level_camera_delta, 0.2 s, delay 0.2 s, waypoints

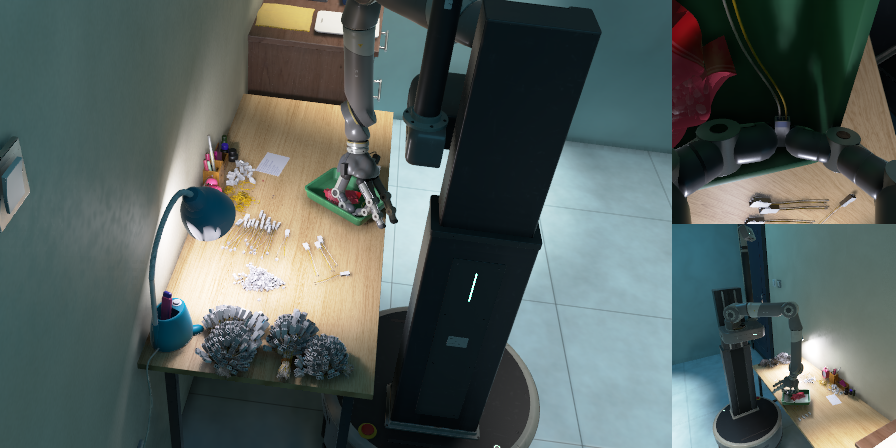R 164 1261 1590, 6 93 -36, 75 -28 -60, 4, tips 0 -17 159, 30 105 171, 0 11 160, -30 109 170. Camera 1287, 5 63 77, 100 -9 0

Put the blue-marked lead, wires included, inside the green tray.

R498496502500500500507t500496500i500500500m500504500r500500500
